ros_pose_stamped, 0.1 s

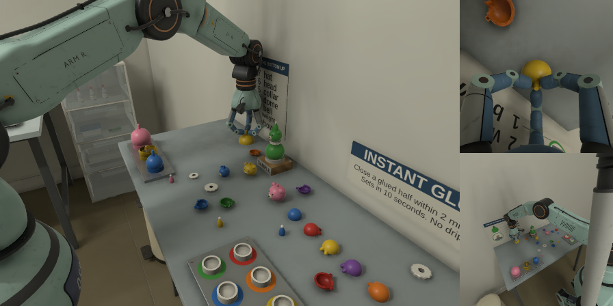R 582 274 828, -1 0 -100, -34 94 0, 14, tips 0 -16 132, 13 7 131, -12 7 131. Base. Camera 145 -501 1239, 38 79 -47, 89 -45 -4
pose: {position: {x: 0.5815, y: 0.2744, z: 0.8276}, orientation: {x: 0.171, y: -0.985, z: 0.001, w: 0.004}}
gripper: {position: 0.0139}
thumb: {thumb_x: 0.0000, thumb_y: -0.0158, thumb_z: 0.1315}
index: {index_x: 0.0128, index_y: 0.0074, index_z: 0.1314}
middle: {middle_x: -0.0123, middle_y: 0.0070, middle_z: 0.1314}
base: {forward: 0.0000, left: 0.0000, turn_left: 0.000}

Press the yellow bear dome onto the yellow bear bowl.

pose: {position: {x: 0.5815, y: 0.2745, z: 0.8278}, orientation: {x: 0.171, y: -0.985, z: 0.001, w: 0.003}}
gripper: {position: 0.0082}
thumb: {thumb_x: 0.0000, thumb_y: -0.0118, thumb_z: 0.1326}
index: {index_x: 0.0098, index_y: 0.0053, index_z: 0.1323}
middle: {middle_x: -0.0093, middle_y: 0.0050, middle_z: 0.1324}
